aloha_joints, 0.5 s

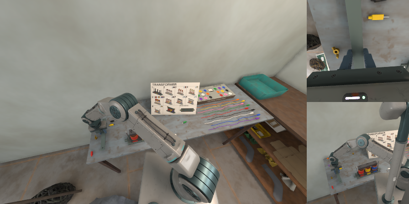R joints -56 65 20 71 -25 48 59, 310 586 51, 0 1 -100, 37 -93 0, 28. Torso joints 602. Base. Head 6 49. Camera 1 159 811, 66 7 -75, 10 -99 0
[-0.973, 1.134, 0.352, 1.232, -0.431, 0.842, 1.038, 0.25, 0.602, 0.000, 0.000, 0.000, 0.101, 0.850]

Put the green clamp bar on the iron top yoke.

[-0.784, 0.871, 0.479, 1.534, -0.491, 0.856, 0.718, 0.14, 0.603, 0.000, 0.000, 0.000, 0.103, 0.851]
